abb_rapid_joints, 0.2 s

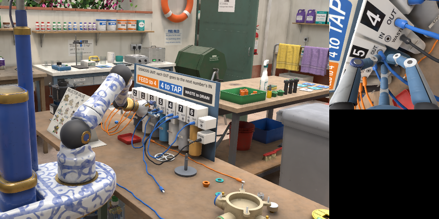R joints -19 52 32 87 56 -58 125, 697 340 206, 94 -1 -34, -34 0 -94, 18, tips 0 -16 147, 15 8 147, -16 10 147. Torso joints 516. Base. Camera -477 -1169 741, 61 75 -26, 78 -62 4
MoveAbsJ [-19.2,52.5,32.3,87.4,56.2,-57.6,125.2], vmax, fine, tool0;
g_MoveTo 18.0;
Set_thumb [0.0,-15.9,146.8];
Set_index [14.6,8.2,146.8];
Set_middle [-15.6,9.6,147.0];
Set_torso [515.8];
Set_base [0.0,0.0,0.0];

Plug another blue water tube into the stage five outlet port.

MoveAbsJ [-19.3,52.8,32.2,86.9,56.2,-57.5,125.1], vmax, fine, tool0;
g_MoveTo 9.4;
Set_thumb [0.0,-12.8,146.8];
Set_index [9.6,5.3,146.8];
Set_middle [-11.1,6.6,146.8];
Set_base [0.3,0.1,0.0];
